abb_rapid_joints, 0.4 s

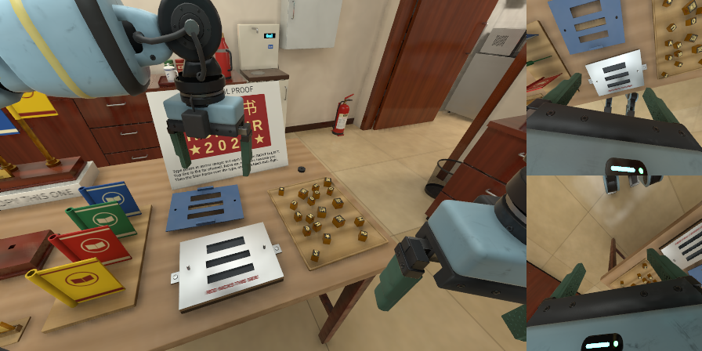R joints 146 42 -81 131 -60 97 -88, 333 -147 222, 0 0 -100, 0 100 0, 110. L joints 147 36 -95 96 -68 97 -119, 507 170 232, 0 0 -100, 0 -100 0, 110. Torso joints 336. Base. Head 12 38. Camera 221 19 450, 77 16 -62, 20 -98 0
T_ROB_R: MoveAbsJ [145.6,42.0,-80.9,130.8,-60.2,96.6,-87.9], vmax, fine, tool0;
T_ROB_R: g_MoveTo 110.0;
T_ROB_L: MoveAbsJ [147.3,35.5,-95.1,96.2,-68.4,97.4,-118.8], vmax, fine, tool0;
T_ROB_L: g_MoveTo 110.0;
Set_torso [336.4];
Set_base [0.0,0.0,0.0];
Set_head [11.8,38.0];

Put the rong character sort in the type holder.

T_ROB_R: MoveAbsJ [145.5,42.0,-81.0,130.8,-60.3,96.6,-88.0], vmax, fine, tool0;
T_ROB_L: MoveAbsJ [147.3,35.5,-95.1,96.1,-68.4,97.4,-118.9], vmax, fine, tool0;
Set_base [19.5,-28.1,8.6];
